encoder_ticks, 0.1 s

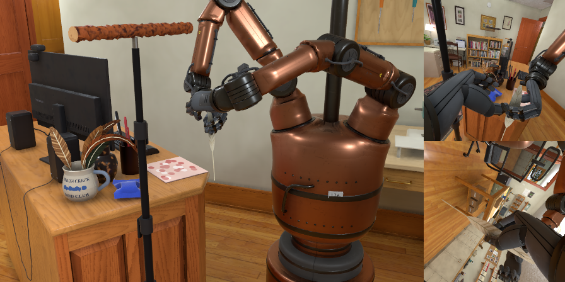R joints 70 10 19 139 -108 -55 -53, 354 -294 274, 89 2 -47, -4 100 -4, 0, tips 13 33 104, 17 45 105, 4 42 105, -11 39 103. L joints -33 73 -6 46 -121 -82 139, 403 -282 353, -82 -24 -51, -23 97 -9, 40, tips 13 -13 104, 18 -66 105, 3 -65 105, -10 -66 102. Torso joints 173. Camera 1413 154 598, -88 -37 -30, -38 92 -1
2844,2156,2263,3632,816,1422,1444,0,13,33,104,17,45,105,4,42,105,-11,39,103,1668,2881,1977,2576,672,1118,3629,40,13,-13,104,18,-66,105,3,-65,105,-10,-66,102,173

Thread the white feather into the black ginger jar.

2845,2156,2263,3632,816,1421,1444,0,13,44,100,17,37,102,3,38,103,-10,38,102,1655,2859,1973,2620,669,1142,3608,30,13,-19,104,18,-61,105,3,-60,105,-10,-61,102,173
